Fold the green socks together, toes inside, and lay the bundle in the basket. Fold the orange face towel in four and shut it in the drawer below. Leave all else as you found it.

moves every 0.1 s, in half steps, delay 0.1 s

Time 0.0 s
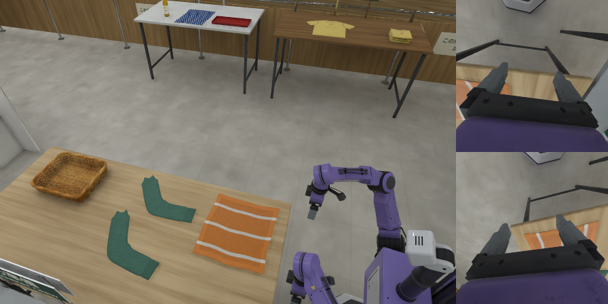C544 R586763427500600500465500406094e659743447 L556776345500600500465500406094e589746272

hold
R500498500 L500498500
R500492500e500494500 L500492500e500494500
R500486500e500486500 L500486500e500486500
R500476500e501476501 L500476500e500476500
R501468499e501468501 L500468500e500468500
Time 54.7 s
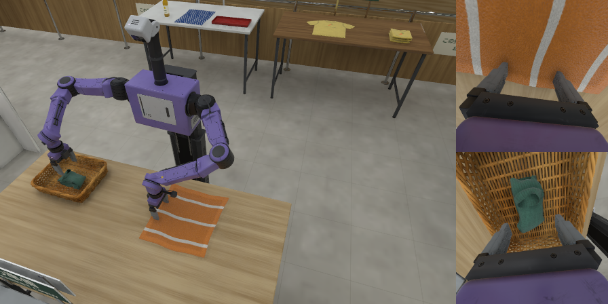C544 R284777502500600500530500595090e281706584 L408804454501600500470500405094e488721465

L371508534e382518489
L371508534e381516498
L371508534e381516506
L371508534e382518516
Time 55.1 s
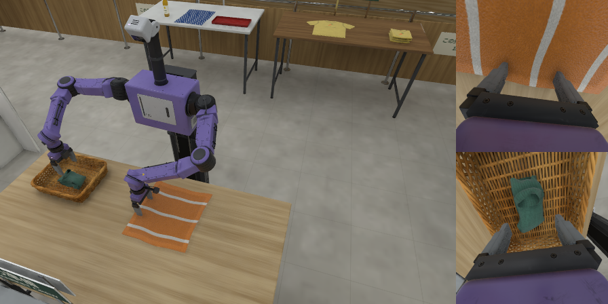C544 R284777502500600500530500595090e281706584 L386804460501600500470500405094e468723463

L371508534e380518526
L374508534e382516535
L381508533e386516542
R503502497 L391508529e396514546
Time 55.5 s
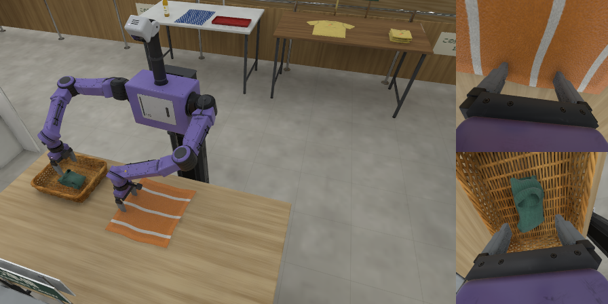C544 R284777502500600500530500595090e281706584 L365804466501600500470500405094e447726467

R521502484 L405508527e410512547
R544500465500500500497 L423504522e426508544
R572500445e500502438 L450482513e457494524
R594502430500500500494 L479458500501500501494e490480501
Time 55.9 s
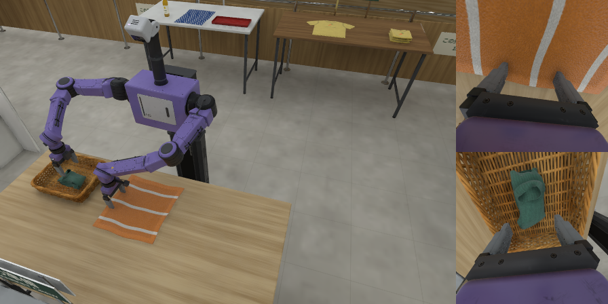C544 R289777499500600500530500595087e280706582 L349804471501600500470500405094e431727475

R604504421 L515442472e524470476
R607504415500500500494 L548444443500500500493e550470463
R604508413 L570462420e571478459
R600514408500500500494 L582482406500502500493e578492464
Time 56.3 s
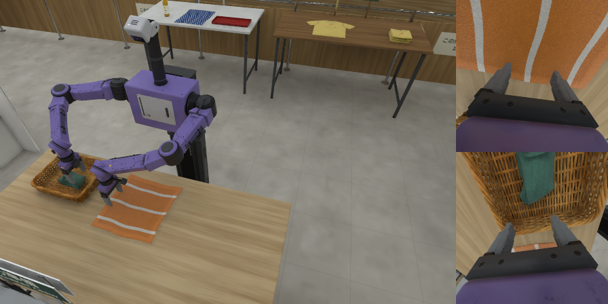C544 R306777485500600501530500595075e281706566 L352796465500600500470500405081e432723473

R592522405 L586496402
R585526400499500499494 L586502399500500500493
R579530397e561518389 L586502399500500500500e566502480
R574534394497502500494e571526394 L588502400500500500493
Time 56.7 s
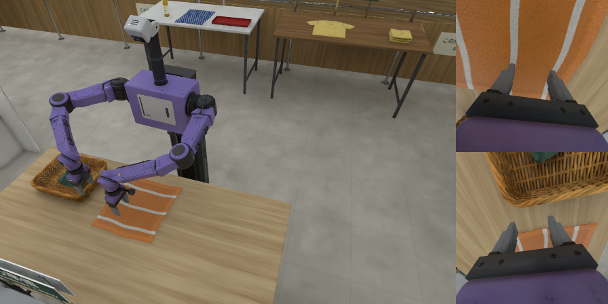C544 R321781468500600501530499595063e288706545 L367794448500600500469500405067e445722467

R568538391e581532399 L588502400
R563544388497502500494e592536405 L589502399500502500493
R557546388e606540406 L586502399
R551546390497502500491e617542414 L583502405500500500489
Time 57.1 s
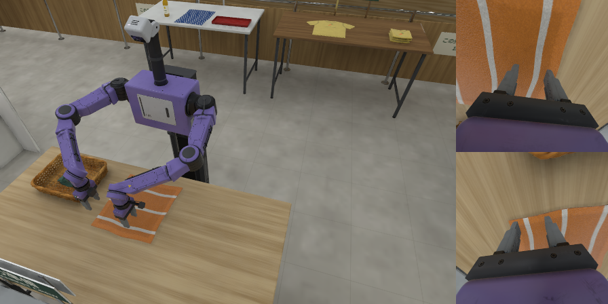C544 R332788449500600501531499595051e301711526 L381795430500600500468500405053e455722464

R544538406e612538433 L571500418
R534530428497502500500 L558500436499500499500
R520518457 L536500462
hold
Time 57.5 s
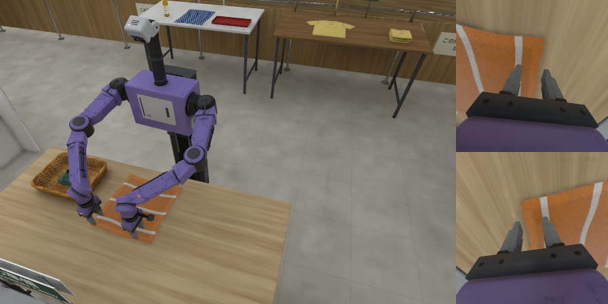C544 R340794433500600501532499595042e320718513 L393795416500600501468501405042e460722463

L502498496
hold
hold
hold
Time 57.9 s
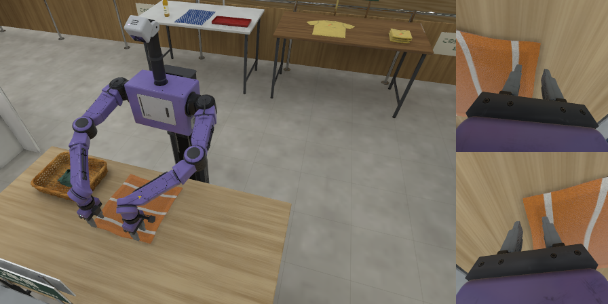C544 R340795432500600500532500595042e324719511 L394795415500600500468500405042e460722463

R501524499 L501524501
R501546499 L501546501
R501560499 L500560503
R500554497 L501554501
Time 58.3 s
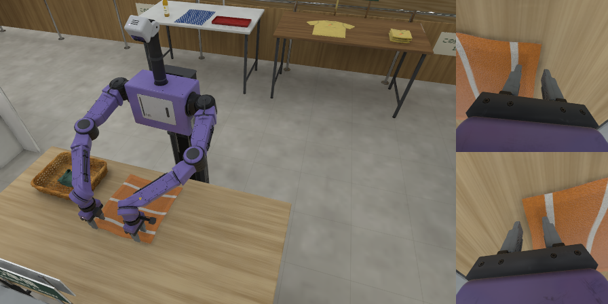C544 R340799432500600500532500595042e326720511 L394799415500600500468500405042e459723464

R501536501 L501536504
R504518507500500500492 L502516509500500500492
R505508512 L504508510
R504508510500500500490 L504508510500500500492
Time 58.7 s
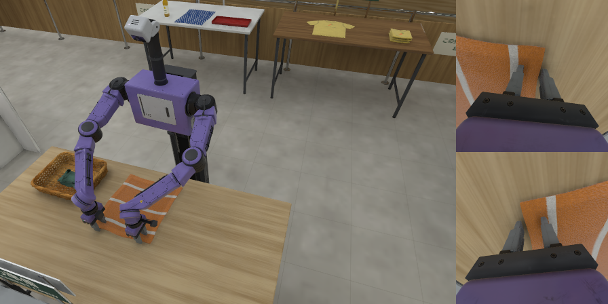C544 R341804432500600500532500595034e329724511 L394804416500600500468500405034e458726465

R502508509 L502508509
R502508509500500500490 L504508510500500500490
R502508511500500500490 L505508512500500500490
R502508511500500500491 L505508509500500500493
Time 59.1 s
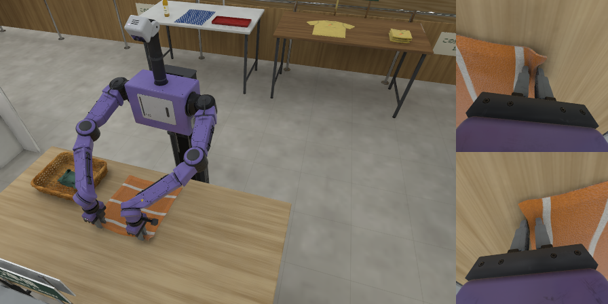C544 R342804434500600500532500595017e326723512 L395804418500600500468500405017e460726464

R502508511 L507508510
R501508510501500501495 L505508509501500499495e508508500
L504506507501500499495
R500506506
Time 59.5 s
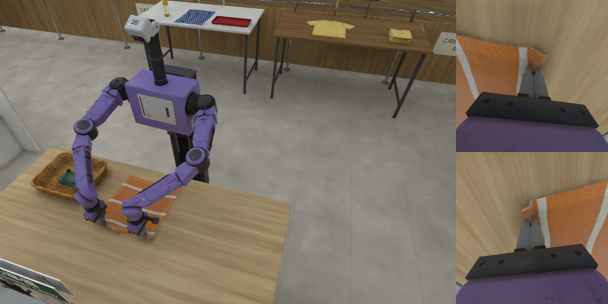C544 R342804435500600499532501595003e324722512 L395804419500600500468500405005e462726464

hold
hold
L503506500500500500490
hold
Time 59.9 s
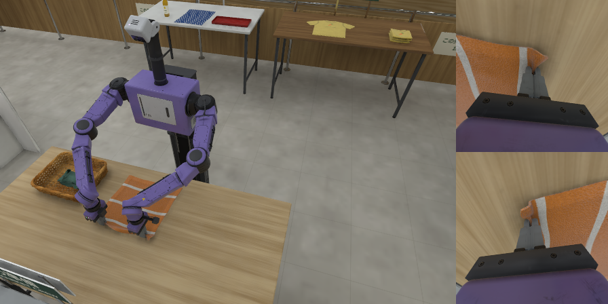C544 R342804436500600499532501595003e323722513 L395804419500600500468500405004e462726464

hold
hold
R498480507499500501500e475492512 L504480504499500499500
R501452513496500501500 L505452512494500500500
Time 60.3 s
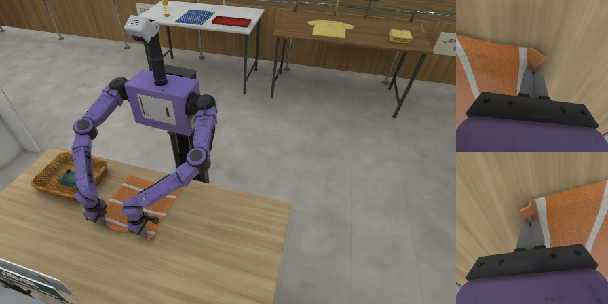C544 R342804436500600499532501595003e323722513 L395804419499600500468500405004e463726464

R506422527491502502500 L510424526493500501500
R512406546491502502500 L516408545491500502500e570458493
R520408566491500502500 L524408562491500502500
R523416579491500502500e427440548 L528416575489500502500
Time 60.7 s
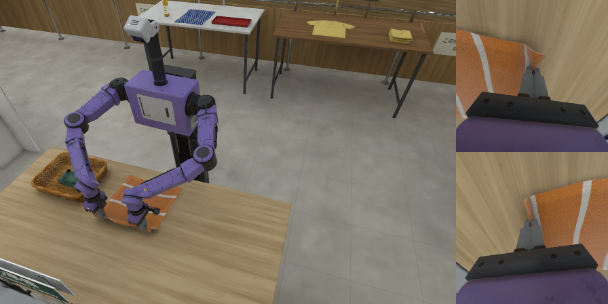C544 R344792441498600494532506594003e314715516 L397792424498600495468495405004e471720463

R526432590493500504500e434450550 L530432583490498501500
R527444597493500504500e443456550 L533446595491498502500e545472505
R531458605493500504500e448462550 L534460602491500502500
R532470609493500504500e457466545 L537470605491500502500
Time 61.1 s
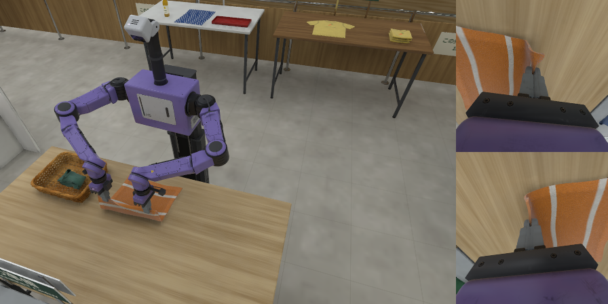C544 R349780455497599489532512594003e302706525 L402780439496599489469489406004e484714463

R535484612491500502500e463476542 L539484608491500502500e557488518
R535500612491502502500e472484537 L539498608491500502500
R533516610491502502500e473496533 L536516608491500502500
R531528607493500504500e482506525 L535528603491500502500
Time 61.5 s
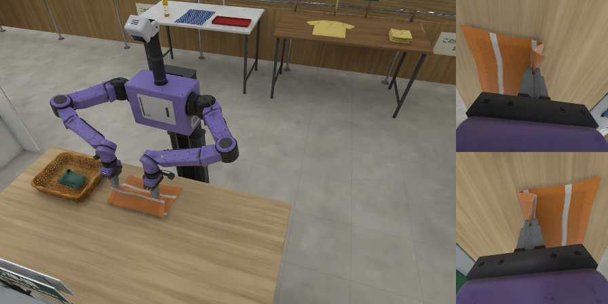C544 R356778474495598483532517593003e296701533 L409778457494598484469483407004e494712466

R531542602493500504500e488516514 L534544599490500501500
R528560596491500505500e496532504 L533560592490500501500
R525574580490500504500 L528574578489500502500
R521586567490500504500 L523586563489500502500
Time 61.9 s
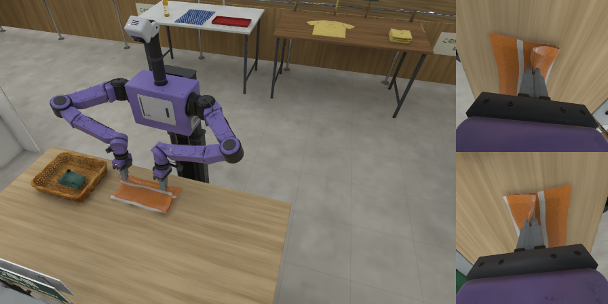C544 R361786491493597478531523592003e293704536 L414786474492597478469477408004e499715468

R514584547490500504500 L515584543490500504500
R507574529491500502500e513548491 L510574526491500502500
R504550516e507534496 L507548513
R501524510496500501517e504518499 L505524509497500500516
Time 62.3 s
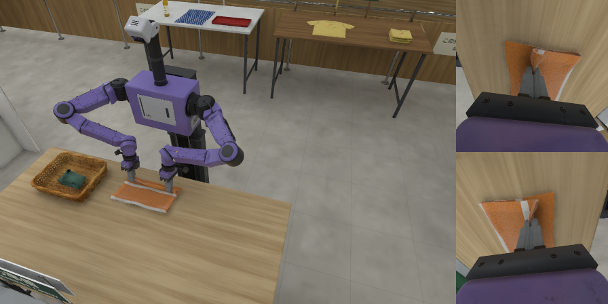C544 R364800498491596473531528591003e295712534 L417800481491596473469472409004e499722470

R500506511e501508501 L505506509
R502496514499500501515e500506503 L507498513500500500514
R505490517e497500503 L505492517
R505484517 L506488519
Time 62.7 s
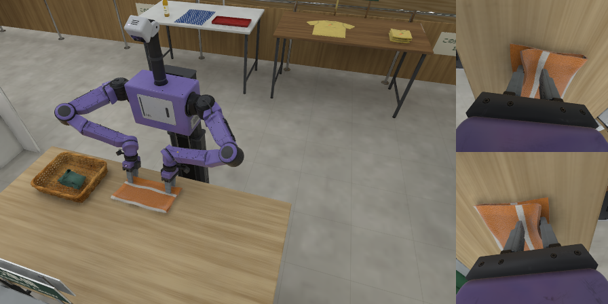C544 R364801501491596472530529591034e295714534 L418801483490596473469471409034e498724470

R500472506503490500500 L504484513501510499500
R491460490506480497500 L500484503503522497500
R473452479509470498500 L497484494506534497500e521486508
R453454475510464499500 L498484491506540497500
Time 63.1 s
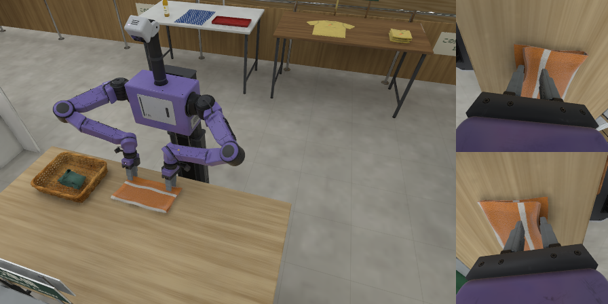C544 R364796501493596473524528593034e294711535 L418799484489596474462472412034e500723470

R435460476510460499500e453470576 L499484490507544496500
R422466477510458499500 L499484490507546496500
R413472479510456499500 L500486489507546496500
R410474482511456500500 L500488489506546495500
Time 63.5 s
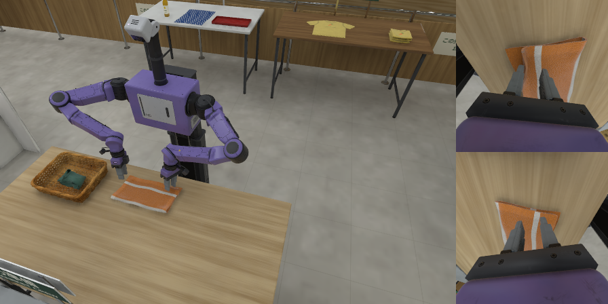C544 R352789497500598478502522598034e287705547 L418796483486597482440477424034e503719472

R410474482510456502500 L501488486506546495500
R413474482511456503500 L502490487506546492503e508488500
R412474481510458505500 L503492486505546493500e507490502
R412474481510458505500 L505494485505546493500e504492502
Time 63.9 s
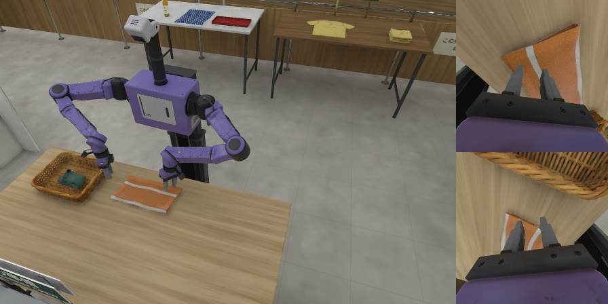C544 R337785494504599485476515596034e282702560 L418794481486598490420482442037e505716472

R410474482510458505500 L505494482505546493500e503490500
R412474483510456505500 L506496483503546492500e499494499
R412474481511456506500 L506496483503546492500
R412474481510456507500 L506498483503546492504
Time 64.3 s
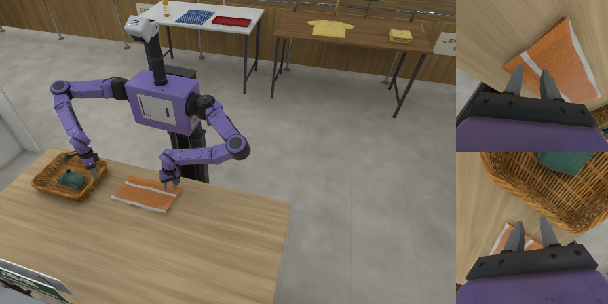C544 R322780491505600492452509587034e281701566 L419793478488599495407487466037e506715472

R413476482510458507500 L508500482503546492500
R417476484507460507500 L509502481502546490500
R430478486505466506500 L508502482500546492500
R445484488505474506500e500504497 L508500482500546492504e493500495
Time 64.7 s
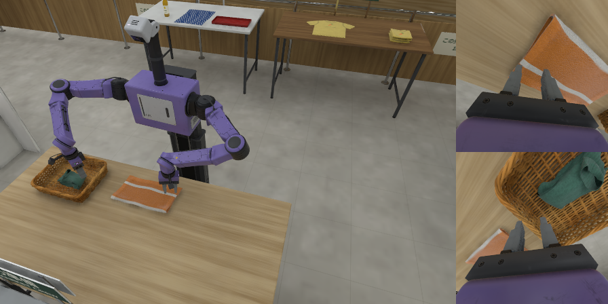C544 R307776489502600498432503573034e281700567 L421793474493600500400493493041e505713471

R466490493503484503500e500504497 L508500482500546492500e493502495
Re500504500 L511500482498544491503e492502497
L508502485499538493500
L506500489497530494500
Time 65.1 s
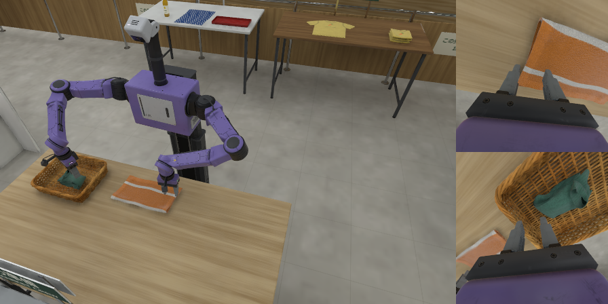C544 R301774487501600500425501566034e281701567 L422793471498600500402498520048e503713471

R500500500 L505500493
L502500496499508499500
hold
L500500500
